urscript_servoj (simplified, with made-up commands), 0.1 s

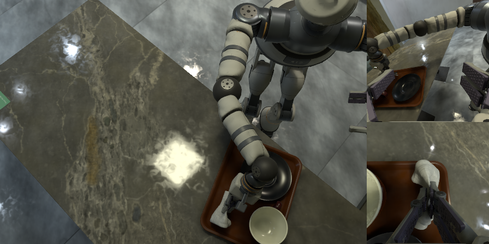R joints 117 13 97 46 61 87 50, 659 -196 77, 36 -28 -89, -32 -93 16, 3. L joints 153 71 63 115 -11 -56 91, 352 114 254, -6 -95 -32, -95 15 -28, 120. Torso joints 364. Camera 822 -313 1136, -38 -6 -92, -16 99 0
right: servoj([2.0341, 0.2217, 1.6857, 0.8108, 1.0649, 1.5237, 0.8676])
right: rq_move(248)
left: servoj([2.6672, 1.2465, 1.0994, 2.0115, -0.1895, -0.9786, 1.5917])
left: rq_move(0)
set_torso([0.364])

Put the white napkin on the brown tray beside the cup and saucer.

right: servoj([1.9874, 0.1842, 1.6673, 0.7449, 1.0412, 1.4393, 0.8605])
right: rq_move(255)
left: servoj([2.6659, 1.2462, 1.0998, 2.0111, -0.1878, -0.9790, 1.5899])
